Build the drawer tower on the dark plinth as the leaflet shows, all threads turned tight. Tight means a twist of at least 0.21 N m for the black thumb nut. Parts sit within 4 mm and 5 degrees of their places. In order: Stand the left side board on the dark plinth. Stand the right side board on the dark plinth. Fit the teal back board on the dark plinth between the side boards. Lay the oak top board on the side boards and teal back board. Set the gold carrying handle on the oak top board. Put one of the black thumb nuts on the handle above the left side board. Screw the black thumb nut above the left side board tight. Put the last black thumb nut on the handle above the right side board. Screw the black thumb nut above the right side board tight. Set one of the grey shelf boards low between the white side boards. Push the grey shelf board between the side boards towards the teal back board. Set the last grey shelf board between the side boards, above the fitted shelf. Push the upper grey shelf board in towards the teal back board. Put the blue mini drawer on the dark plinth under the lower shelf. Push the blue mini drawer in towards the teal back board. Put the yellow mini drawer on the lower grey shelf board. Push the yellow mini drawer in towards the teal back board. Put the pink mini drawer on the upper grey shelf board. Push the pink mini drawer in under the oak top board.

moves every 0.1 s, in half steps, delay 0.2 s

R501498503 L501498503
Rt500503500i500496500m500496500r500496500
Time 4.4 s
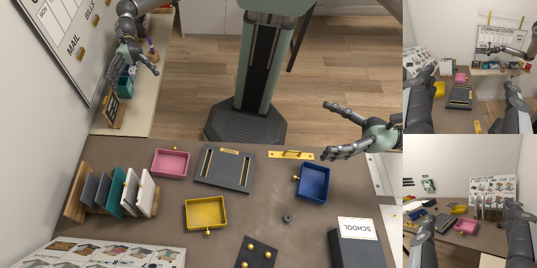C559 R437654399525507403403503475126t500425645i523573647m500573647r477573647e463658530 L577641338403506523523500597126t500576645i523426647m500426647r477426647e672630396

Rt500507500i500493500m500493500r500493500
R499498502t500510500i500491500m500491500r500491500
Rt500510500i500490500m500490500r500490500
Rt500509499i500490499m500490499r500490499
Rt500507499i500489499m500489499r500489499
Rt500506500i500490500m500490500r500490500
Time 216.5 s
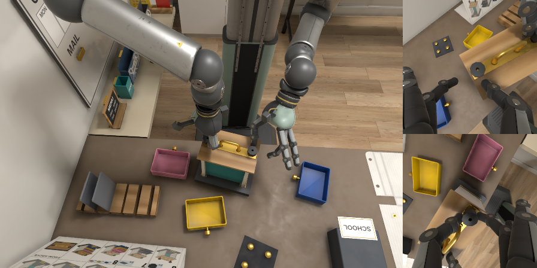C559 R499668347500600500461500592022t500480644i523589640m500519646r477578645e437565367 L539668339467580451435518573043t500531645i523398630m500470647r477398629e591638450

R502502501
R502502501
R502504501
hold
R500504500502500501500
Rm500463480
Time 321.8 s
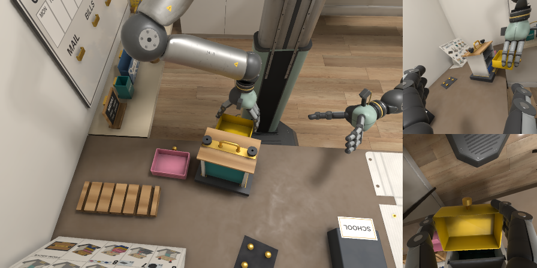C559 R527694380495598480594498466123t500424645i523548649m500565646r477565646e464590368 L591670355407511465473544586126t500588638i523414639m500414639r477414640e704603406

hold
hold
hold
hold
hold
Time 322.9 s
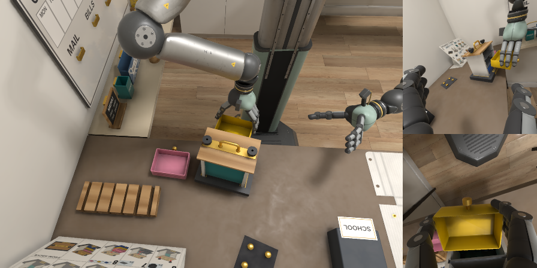C559 R526694379495598480594498465123t500424645i523548649m500565646r477565646e463590368 L591670355407512465473544586126t500588638i523414639m500414639r477414640e704603406

R507500481499504504500
R504500478
R497500480
R498498484502498501500
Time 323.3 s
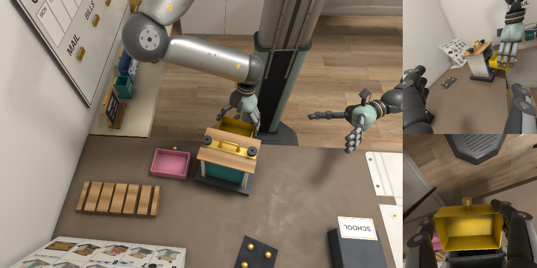C559 R527694376493598480593499463123t500424645i523548649m500565646r477565646e466591367 L591670355407512465473544586126t500588638i523414639m500414639r477414640e704603406

R500498489507498498500
R498494493512496498500
R494488493514494497500
R492484493517494496500e480468496
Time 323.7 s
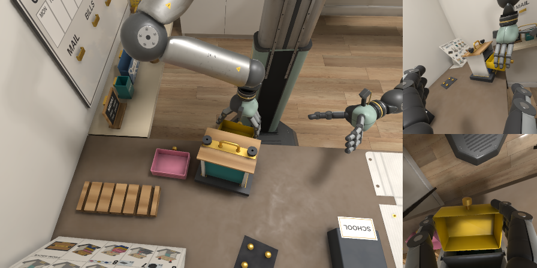C559 R527694373494599485594500465123t500424645i523548649m500565646r477565646e465588366 L591670355407511465473544585126t500588638i523414639m500414639r477414640e704603406

R491484490517494494500e482466497
R491488490515494495500
R493490491510496497500
R491494484506498500500
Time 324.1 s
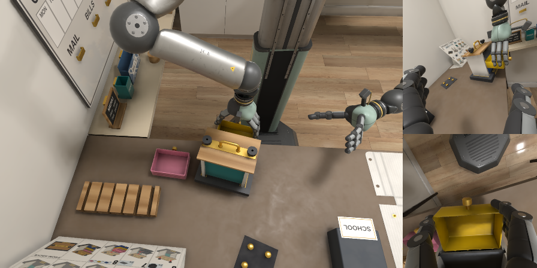C559 R525691371498600497595501470123t500424645i523548649m500565646r477565646e461582366 L591670355407512465473544586126t500588638i523414639m500414639r477414640e704603406

R488498476
R488498471500500500500
R491498473
R493498484
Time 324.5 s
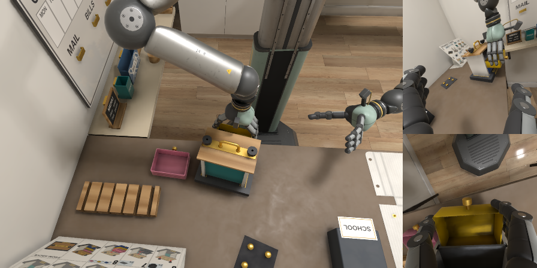C559 R523690366498600500596501471123t500424645i523548649m500565646r477565646e460580366 L591670355407511465473544586126t500588638i523414639m500414639r477414640e704603406

R497498497
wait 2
Rt500510504m500489503r500489503
R499500502t500501500m500500501r500500501
Rt500499500i500501500m500501500r500501500
